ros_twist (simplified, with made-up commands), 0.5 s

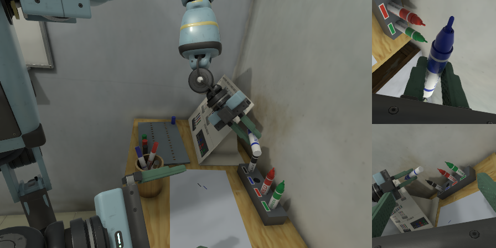R 420 332 244, 7 99 -10, 75 -12 -65, 110. L 318 632 226, 77 34 -54, 43 35 83, 20. Base. Camera 563 194 503, -68 55 -49, 58 81 11

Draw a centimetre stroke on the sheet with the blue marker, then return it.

right_twist: {linear: {x: 0.000, y: 0.000, z: 0.000}, angular: {x: 0.00, y: 0.00, z: 0.00}}
right_gripper: {position: 0.110}
left_twist: {linear: {x: 0.022, y: 0.089, z: -0.003}, angular: {x: 1.41, y: 0.77, z: -0.49}}
left_gripper: {position: 0.018}
cmd_vel: {linear: {x: 0.000, y: 0.000}, angular: {z: 0.000}}
